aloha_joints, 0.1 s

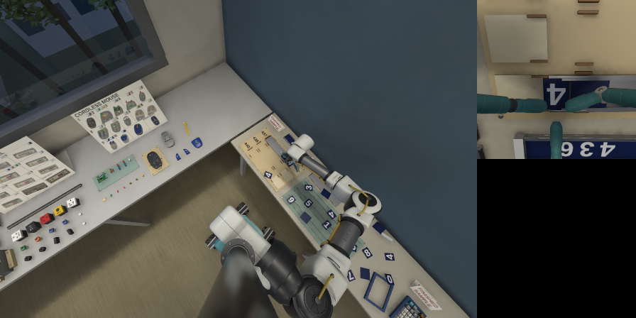R joints 76 8 -109 86 70 -69 35, 558 86 8, 9 -1 -100, 64 76 5, 25, tips 0 -20 165, 17 9 165, -16 9 165. Torso joints 453. Base. Camera 21 35 1144, 26 25 -93, 69 -72 0
[1.321, 0.145, -1.895, 1.505, 1.226, -1.204, 0.615, 0.14, 0.000, -0.020, 0.165, 0.017, 0.009, 0.165, -0.016, 0.009, 0.165, 0.453, 0.000, 0.000, 0.000]

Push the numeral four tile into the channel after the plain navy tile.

[1.322, 0.147, -1.893, 1.508, 1.229, -1.207, 0.616, 0.17, 0.000, -0.022, 0.168, 0.018, 0.010, 0.167, -0.019, 0.011, 0.167, 0.453, 0.000, 0.000, 0.000]
